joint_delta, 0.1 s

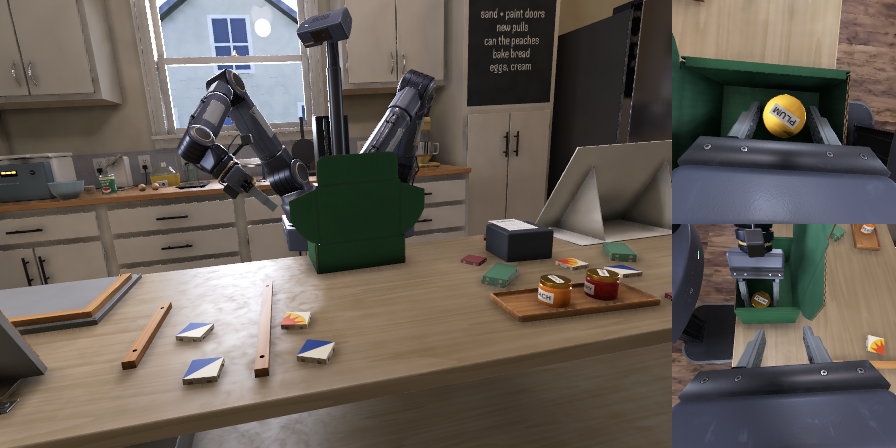R joints 36 18 11 96 23 74 -128, 426 -281 997, 10 71 -70, 99 0 14, 50. L joints -26 51 12 104 -7 22 -51, 384 -141 852, 0 -47 -88, -100 1 0, 64. Torso joints 479. Base. Camera 1319 -301 1142, -96 19 -22, 21 98 -6

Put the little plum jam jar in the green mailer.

L499500499500500501501499 B500500500
